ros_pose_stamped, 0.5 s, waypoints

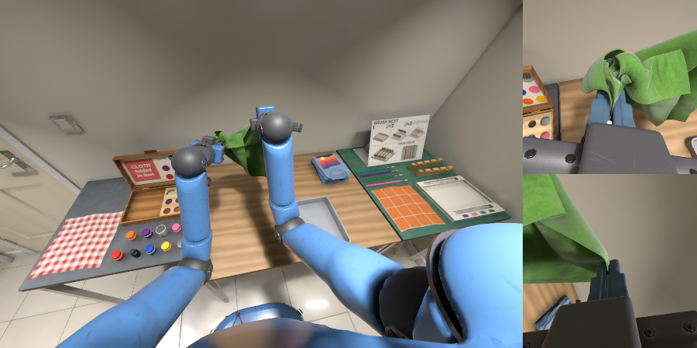R 650 -112 520, 90 0 -44, 44 0 90, 2. L 625 53 451, 85 -21 -48, -31 -94 -15, 7. Base. Camera 108 -14 845, 66 -12 -74, -18 -98 0
right_pose: {position: {x: 0.6498, y: -0.1122, z: 0.5205}, orientation: {x: 0.601, y: 0.599, z: 0.375, w: 0.373}}
right_gripper: {position: 0.0019}
left_pose: {position: {x: 0.6255, y: 0.0525, z: 0.4512}, orientation: {x: 0.842, y: -0.176, z: 0.510, w: 0.017}}
left_gripper: {position: 0.0070}
base: {forward: 0.0000, left: 0.0000, turn_left: 0.000}

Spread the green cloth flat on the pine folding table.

right_pose: {position: {x: 0.6497, y: -0.1122, z: 0.5206}, orientation: {x: 0.601, y: 0.599, z: 0.375, w: 0.373}}
right_gripper: {position: 0.0000}
left_pose: {position: {x: 0.6254, y: 0.0525, z: 0.4512}, orientation: {x: 0.842, y: -0.174, z: 0.511, w: 0.016}}
left_gripper: {position: 0.0230}
base: {forward: 0.0000, left: -0.0002, turn_left: 0.000}
